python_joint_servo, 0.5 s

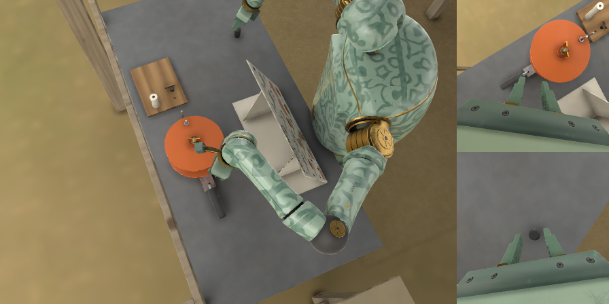R joints 98 77 -97 127 -144 93 50, 447 -362 84, 32 -14 -94, -40 -92 -1, 43. L joints 128 62 -107 113 -111 90 3, 508 283 222, 32 -12 -94, -34 -94 0, 32. Torso joints 293. Base. Camera 478 647 1276, -1 -36 -93, -100 -3 2
right.servo_j([1.706, 1.337, -1.698, 2.223, -2.506, 1.631, 0.877])
right.gripper.move(0.043)
left.servo_j([2.227, 1.087, -1.864, 1.964, -1.939, 1.573, 0.056])
left.gripper.move(0.032)
torso.move(0.293)
base.move(0.000, 0.000, 0.000)

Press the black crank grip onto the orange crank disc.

right.servo_j([1.606, 1.317, -1.727, 2.190, -2.562, 1.527, 0.954])
